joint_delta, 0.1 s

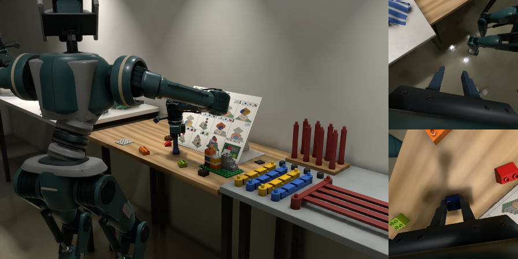R joints 53 64 -75 120 -113 81 126, 358 -267 23, 0 0 -100, 95 32 0, 30. L joints 98 102 -70 99 114 -112 -70, 285 501 322, 9 -33 -94, -97 -24 -1, 40. Torso joints 339. Base. Camera -1185 -809 584, 92 27 -28, 28 -96 -1

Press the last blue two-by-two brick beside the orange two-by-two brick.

R516523518523528521503470 B500500500
